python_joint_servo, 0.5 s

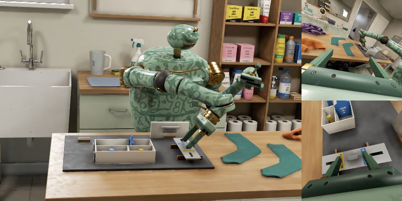R joints 118 -1 -124 38 -137 141 82, 648 -209 62, -18 -62 -76, -96 28 0, 66. L joints -21 20 88 142 -72 91 -55, 284 366 179, 79 -61 -7, -59 -78 19, 110. Torso joints 178. Base. Camera 2038 -1064 652, -87 43 -26, 43 90 5
right.servo_j([2.055, -0.017, -2.165, 0.666, -2.397, 2.458, 1.429])
right.gripper.move(0.066)
left.servo_j([-0.366, 0.358, 1.527, 2.475, -1.258, 1.592, -0.957])
left.gripper.move(0.110)
torso.move(0.178)
base.move(0.000, 0.000, 0.000)

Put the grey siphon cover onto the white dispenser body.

right.servo_j([2.049, 0.006, -2.150, 0.706, -2.401, 2.437, 1.460])
